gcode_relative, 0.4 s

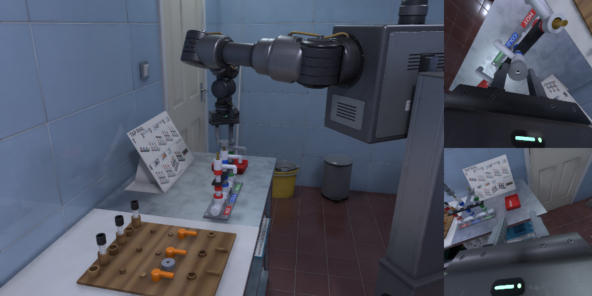R 605 -215 294, 66 67 -35, 71 -70 0, 48. L 569 301 254, 0 0 -100, 12 99 0, 40. Camera -646 788 682, 88 -35 -33, -37 -93 -1

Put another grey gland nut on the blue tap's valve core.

T2 G91 G1 X0.1 Y0.0 Z-9.6 A0.0 B0.0 C0.0 S30.0
